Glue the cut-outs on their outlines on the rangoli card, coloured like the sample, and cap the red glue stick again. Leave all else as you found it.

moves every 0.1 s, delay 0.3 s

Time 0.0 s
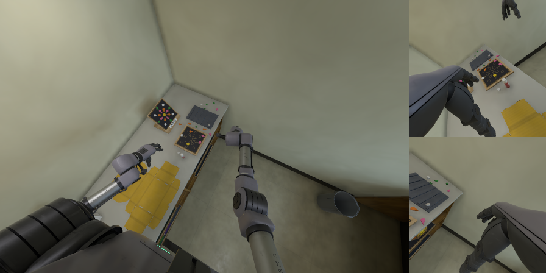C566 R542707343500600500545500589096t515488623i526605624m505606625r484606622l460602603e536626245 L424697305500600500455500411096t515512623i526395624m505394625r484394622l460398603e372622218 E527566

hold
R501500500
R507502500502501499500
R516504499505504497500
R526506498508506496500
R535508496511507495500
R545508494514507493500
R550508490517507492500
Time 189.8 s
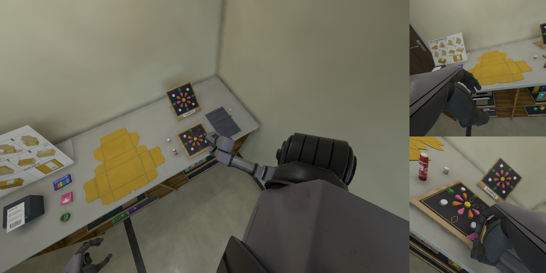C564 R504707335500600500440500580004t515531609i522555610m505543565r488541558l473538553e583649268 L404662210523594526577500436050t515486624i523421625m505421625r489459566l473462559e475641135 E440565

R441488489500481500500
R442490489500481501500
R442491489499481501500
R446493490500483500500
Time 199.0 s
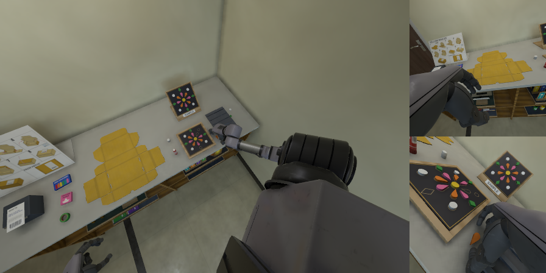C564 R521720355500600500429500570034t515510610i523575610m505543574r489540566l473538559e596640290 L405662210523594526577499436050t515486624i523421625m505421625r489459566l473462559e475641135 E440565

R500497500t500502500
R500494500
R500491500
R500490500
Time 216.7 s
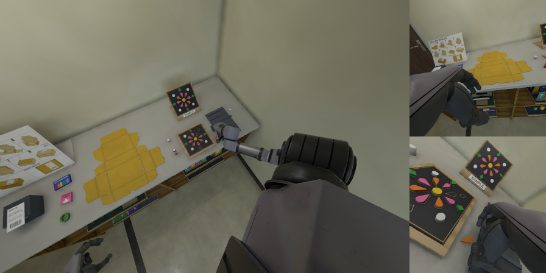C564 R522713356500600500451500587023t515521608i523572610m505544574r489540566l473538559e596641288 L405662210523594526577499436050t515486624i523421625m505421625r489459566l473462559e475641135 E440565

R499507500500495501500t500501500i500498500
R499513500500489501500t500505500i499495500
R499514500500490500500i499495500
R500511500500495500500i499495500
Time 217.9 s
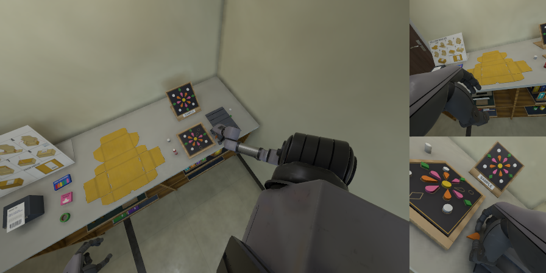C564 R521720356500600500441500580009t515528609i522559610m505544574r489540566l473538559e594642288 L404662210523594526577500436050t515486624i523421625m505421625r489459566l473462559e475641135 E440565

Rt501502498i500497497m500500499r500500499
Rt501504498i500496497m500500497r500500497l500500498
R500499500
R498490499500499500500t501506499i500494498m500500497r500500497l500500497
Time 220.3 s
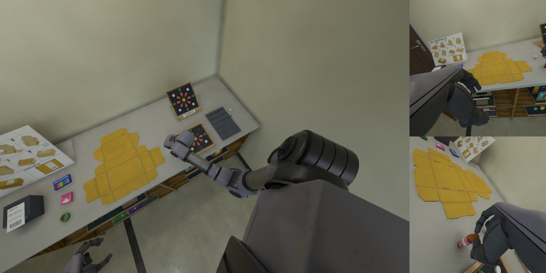C564 R451700325500600501406500534005t515530609i522555610m505545562r488542556l472540551e537652268 L405662210523594526577500436050t515486624i523421625m505421625r489459566l473462559e475641135 E440565

R502496500
R506494504500502500500t501508497i499493496r500501500
R512494511500504500500t501506497i499495497m500500501
R522498523500508500500t501505498i500495498m500500502r500500501l500500501
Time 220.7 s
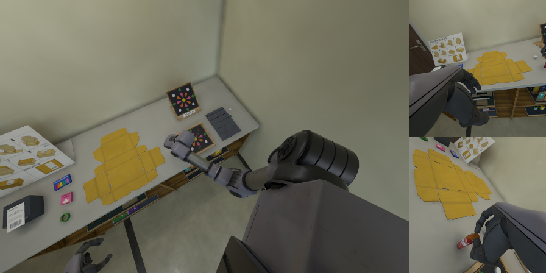C564 R451700325500600500406500534005t515530609i522555610m505545562r488542556l472540551e537652268 L404662210523594526577500436050t515486624i523421625m505421625r489459566l473462559e475641135 E440565

R530504531500511500500m500500503r500499502l500499502
R536509537500514500500
R539513540500515500500m500499502r500499502l500499502
R539516540500515500500
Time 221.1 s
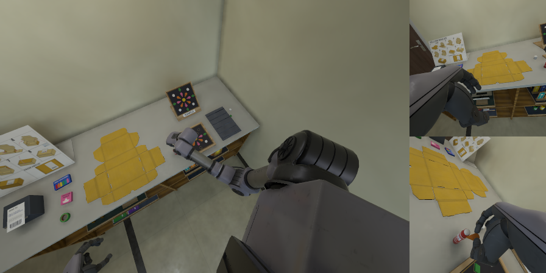C564 R458699332500600500409500542005t515530609i522555611m505545564r488543557l472540551e545653273 L404662210523594526577500436050t515486624i523421625m505421625r489459566l473462559e475641135 E440565

R538518538500514500500
R536520535500513500500
R531519531500512500500
R523516523501509500500i500495497
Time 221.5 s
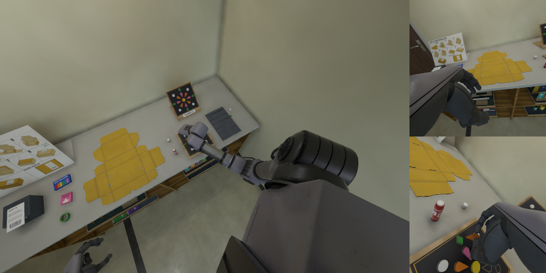C564 R474704348500600500420500560004t515530609i521555611m505544566r488541559l473539553e558652284 L404662210523594526577500436050t515486624i523421625m505421625r489459566l473462559e475641135 E440565

R514510515501505500500t501506498
R506506506500503500500i499494496
Rm500501499r500501499l500501499
R499500500
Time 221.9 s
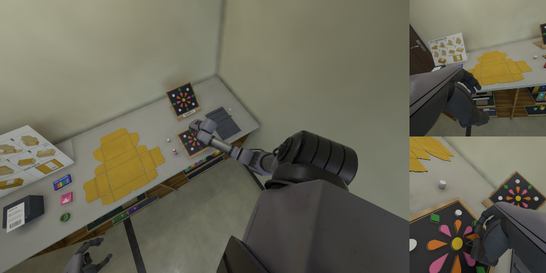C564 R486712360499600500430500572004t515530609i521555611m505544566r488541559l473539554e564651290 L405662210523594526577500436050t515486624i523421625m505421625r489459566l473462559e475641135 E440565

hold
hold
hold
R500504500501497500500
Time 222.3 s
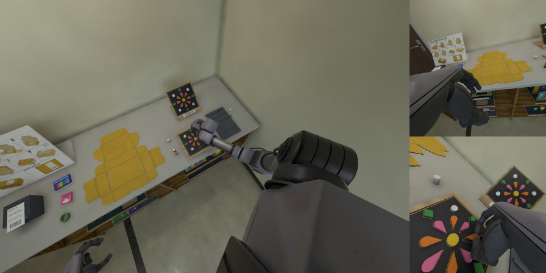C564 R487713361499600500432500573005t515530609i521554611m505545565r488542558l472540553e564651291 L404662210523594526577499436050t515486624i523421625m505421625r489459566l473462559e475641135 E440565

R500508500501495499500
R500510500
R499509500
R500507500
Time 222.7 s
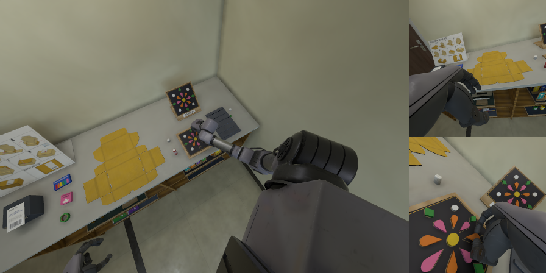C564 R487714361500600501429500570005t515530609i521554611m505545565r488542558l472540553e564651291 L405662210523594526577500436050t515486624i523421625m505421625r489459566l473462559e475641135 E440565

R500505500
R501503500
Rt501507497m500500499r500500499l500500499
Rt501508497i499493496m500500498
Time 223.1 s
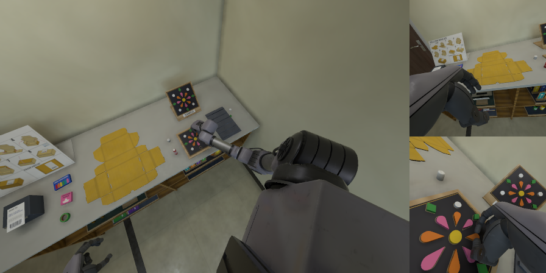C564 R486717361500600501428500570005t515530609i521554610m505545565r488542558l472540553e563651291 L405662210523594526577500436050t515486624i523421625m505421625r489459566l473462559e475641135 E440565

R501503499t502509497r500500498
Rt501507498i499494497r500500499
R501502499499500500500t501502499i500498499m500500501r500500501
Rt500499500i500501500r500500501
R501501499
R501500499500500500500t500498500i500502500
R501498500
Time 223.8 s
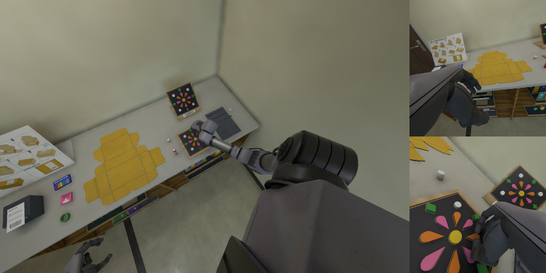C564 R486717361500600500428500570005t515529608i521554610m505545564r488542557l472540552e563651291 L404662210523594526577500436050t515486624i523421625m505421625r489459566l473462559e475641135 E440565

R501496501t500497500i500504500m500500501r500500501l500500501
R505491505500501500500t500495500i501509500m500499505r500499504l500499504
R512486510500503500500t500492500i501512499m500499507r500498506l501498505
R525486521500507500500t500490501i501513499m500499507r500498506l500498505
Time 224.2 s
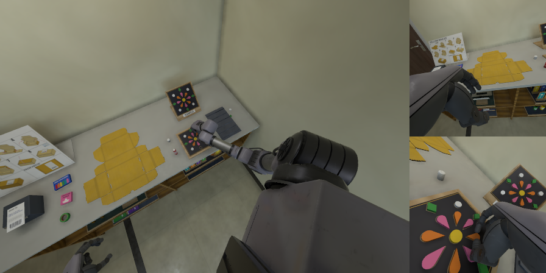C564 R487717361500600500428500570008t515528608i522556610m505545564r488542557l472540552e563651291 L405662210523594526577499436050t515486624i523421625m505421625r489459566l473462559e475641135 E440565

R537490531500511500500t501494500m500500505r500499505l500499504
R545493537500513500500t500498500
R548494539500514500500t500501499
R548495540500514500500t500502500l500500501
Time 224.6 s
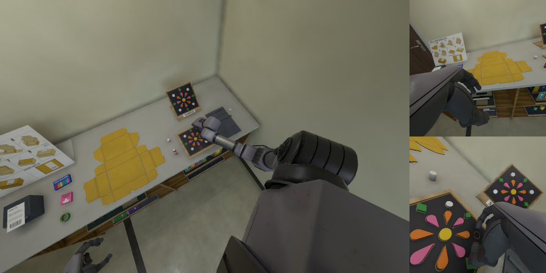C564 R494712367500600500433500575023t515518609i523570609m505543572r489540564l473538557e572647297 L404662210523594526577500436050t515486624i523421625m505421625r489459566l473462559e475641135 E440565

R546496539500513500500t500502500
R547498539501513500500t500502500
R549501540501514500500
R548503539500514500500
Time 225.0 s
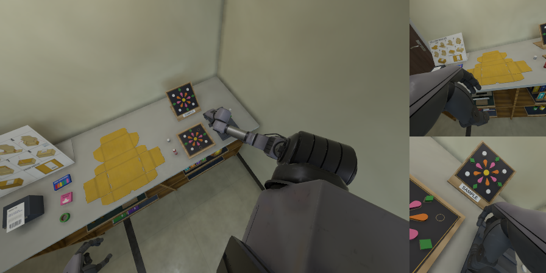C564 R514709383500600500450500586025t515519608i523572609m505544574r489540566l473538559e584639308 L404662210523594526577500436050t515486624i523421625m505421625r489459566l473462559e475641135 E440565

R546505539500513499500
R545506538501513499500
R541506534501512500500
R530506525500509500500
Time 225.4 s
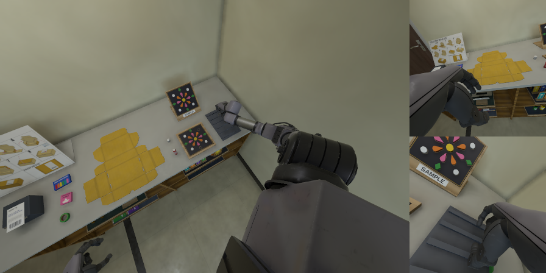C564 R534710400499600500468500595023t515520608i523572609m505544574r489540566l473538560e588631317 L404662210523594526577500436050t515486624i523421625m505421625r489459566l473462559e475641135 E440565

R519506516500506499500
R508504507
hold
R501501500
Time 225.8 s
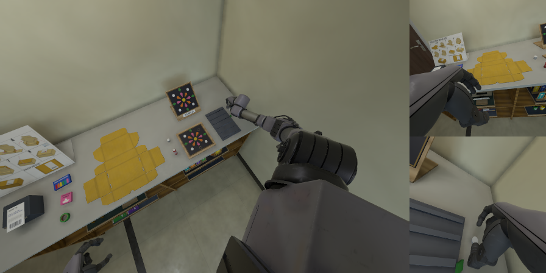C564 R550712413499600500483500598023t515520608i523572609m505544574r489540566l473538560e584630321 L405662210523594526577500436050t515486624i523421625m505421625r489459566l473462559e475641135 E440565

hold
hold
hold
R499506499t500503500i500497500
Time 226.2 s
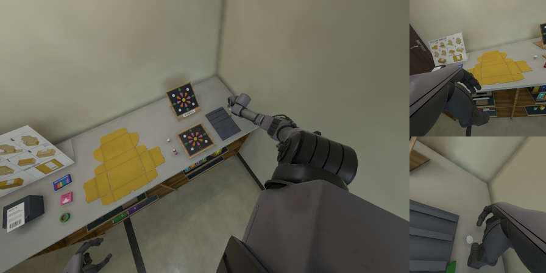C564 R551713414500600500484500599023t515520608i523572609m505544574r489540566l473538560e583630321 L404662210523594526577500436050t515486624i523421625m505421625r489459566l473462559e475641135 E440565

R498512499t500505500i499495500
R498514499
R500513500500501500500i499495500
R501509501i499495500
R500506500t500501500
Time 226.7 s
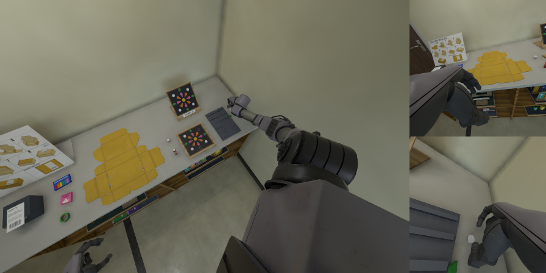C564 R551716414500600500484500599018t515523608i523569609m505544574r489540566l473538560e579632321 L404662210523594526577500436050t515486624i523421625m505421625r489459566l473462559e475641135 E440565

Rt500502500i499495500
Rt500503500i499495500
Rt500504500i500495500
Rt500504500i500495500
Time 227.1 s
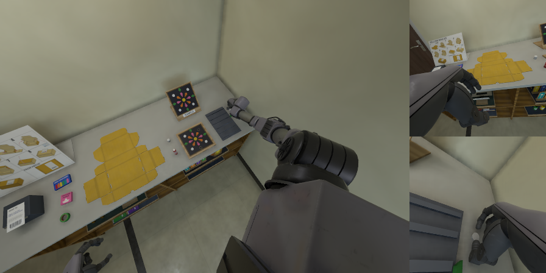C564 R551720414500600500484500599013t515526608i522563609m505544574r489540566l473538560e576633321 L404662210523594526577500436050t515486624i523421625m505421625r489459566l473462559e475641135 E440565

Rt500504500i500495500
Rt500504500i500495500
Rt500500499i500499499
Rt501503498i500497497m500500499r500500499l500500499
